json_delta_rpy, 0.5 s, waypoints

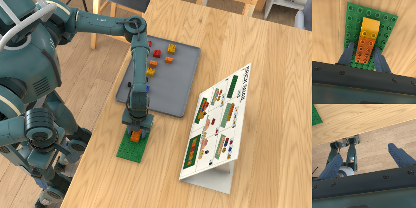R 325 -354 326, 0 0 -100, 0 -100 0, 110. L 463 -4 23, 0 0 -100, 100 2 0, 45. Base. Camera 645 -718 1241, -10 58 -81, 96 28 8

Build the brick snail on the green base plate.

{"right": {"position": {"x": 0.1, "y": 0.0, "z": -0.1}}, "left": {"position": {"x": -5.1, "y": 21.1, "z": 47.3}, "rotation": {"roll": 0.1, "pitch": 0.0, "yaw": 0.0}}, "base": {"forward": -0.2, "left": 0.1, "turn_left": 0.0}}
